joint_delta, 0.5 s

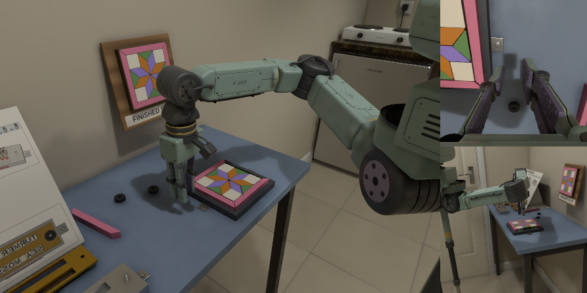R joints 28 100 -80 118 -77 94 -107, 579 221 60, 0 0 -100, -32 95 0, 27. Torso joints 548. Base. Camera 71 487 486, 71 -51 -48, -58 -82 2

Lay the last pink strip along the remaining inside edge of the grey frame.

R266505451268472497441500 B500500500
